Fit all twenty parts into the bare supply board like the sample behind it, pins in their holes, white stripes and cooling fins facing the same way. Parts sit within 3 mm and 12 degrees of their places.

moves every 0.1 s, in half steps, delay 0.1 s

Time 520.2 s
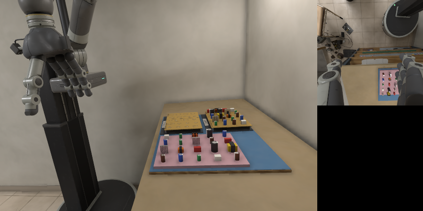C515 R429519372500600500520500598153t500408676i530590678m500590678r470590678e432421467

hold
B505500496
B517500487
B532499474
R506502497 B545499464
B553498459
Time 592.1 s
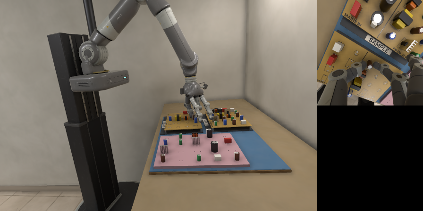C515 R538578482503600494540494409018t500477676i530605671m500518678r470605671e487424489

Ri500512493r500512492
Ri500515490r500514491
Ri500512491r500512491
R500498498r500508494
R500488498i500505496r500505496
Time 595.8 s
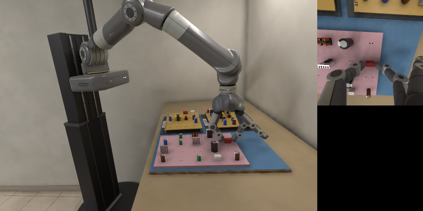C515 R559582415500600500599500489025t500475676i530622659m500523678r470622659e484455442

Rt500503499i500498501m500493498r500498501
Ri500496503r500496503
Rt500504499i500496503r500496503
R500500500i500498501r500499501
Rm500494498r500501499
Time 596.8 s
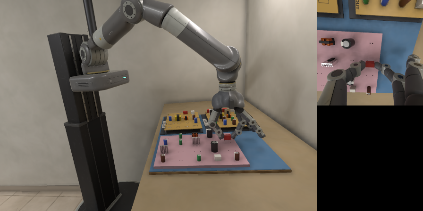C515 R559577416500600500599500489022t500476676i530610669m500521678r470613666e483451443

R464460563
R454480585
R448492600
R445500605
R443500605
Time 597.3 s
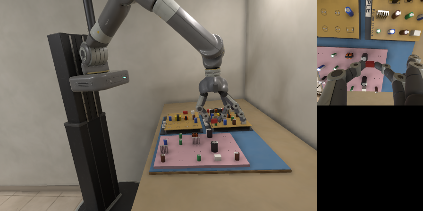C515 R549567434501600500599499489022t500476676i530610669m500521678r470606670e477432451

R443500603e484456539
R443500605
R445500605
R447500604
R445500605
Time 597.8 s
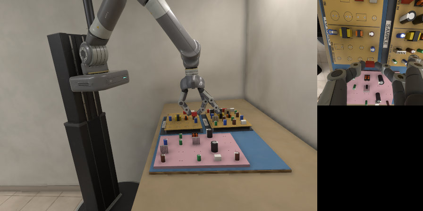C515 R534567463501600500599499489022t500476676i530610669m500521678r470606670e473419464

R443500605
R443500605
R445500605
R448500600
R451500592
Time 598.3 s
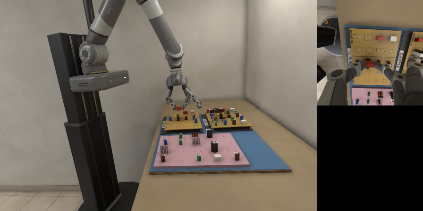C515 R519567492501600500599499489022t500476676i530610669m500521678r470606670e471411481

R462506572
R474516547
R488532522
R497544507
R500538500
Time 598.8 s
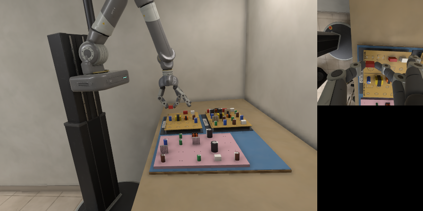C515 R510570509501600500599499489022t500476676i530610669m500521678r470606670e473410494

R500522500
hold
R498502500
R500500500
hold
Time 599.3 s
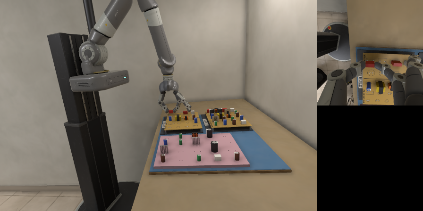C515 R509576509500600500599500489022t500476676i530610669m500521678r470606670e478414495

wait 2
R500502500
R500506500
R500508500
R500508500
hold
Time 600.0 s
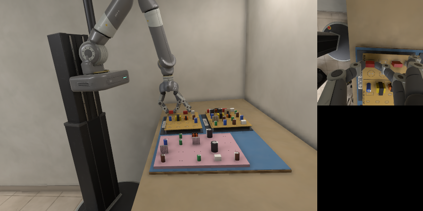C515 R510577509500600500599500489022t500476676i530610669m500521678r470606670e479415495

hold
hold
hold
hold
R500504500
R500506500t500503499i500503498m500496499r500499501
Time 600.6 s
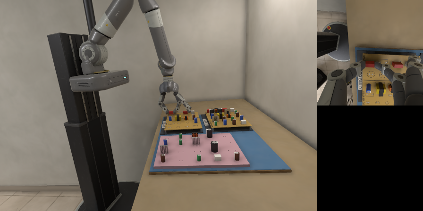C515 R510578509500600500599500489022t500476676i530610669m500521678r470606670e480415496

R500506500t500501500i500501499m500499500r500499500
Rt500499500i500501500m500501500r500500499
Rt500498500i500499501m500502500r500501500
Rt500496500m500503500r500501500
hold
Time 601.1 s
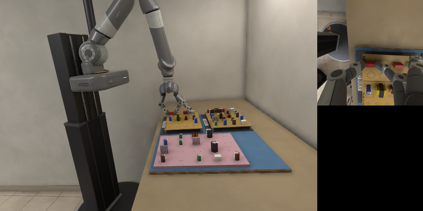C515 R510579509500600500599500489025t500475676i530611668m500523678r470606670e480416496

Rt500498500i500504497m500503500r500505497
Ri500509493r500511492
Ri500509493r500514490
Ri500509492r500512491
R500498500i500507494
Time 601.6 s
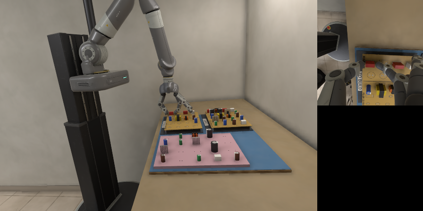C515 R510579509500600500599500489031t500472676i530617664m500526678r470616664e480416496

R500488500r500504496
R500476498r500503498
R501464492i500501499
R503460483t500497500m500503500
R509472456e476486453
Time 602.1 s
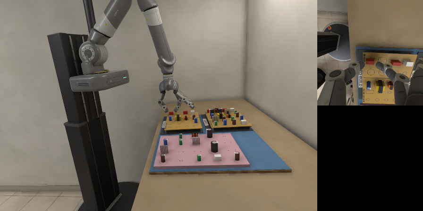C515 R510574509501600500599499489032t500472676i530624657m500526678r470625657e476413494

R514490429500500500500t500497500e486498442
R522500403500500498500
R522500391
R523500384500500498500
R522500383499500496500
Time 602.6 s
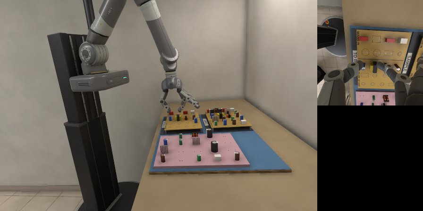C515 R514570488501600500599499489038t500469676i530625657m500529679r470625657e471412479

R524500382
R525500384500500498500
R525500384500500498500
R524500382499500496500
R522500383
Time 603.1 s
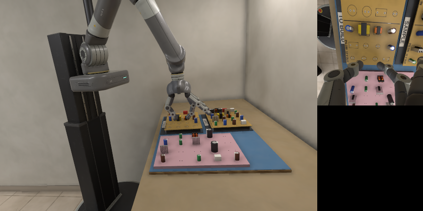C515 R521570456503600500599497489038t500469676i530625657m500529679r470625657e467417459

R523500384497500496500
R524500390e482532444
R523500397
R517500420499502496500
R509500448
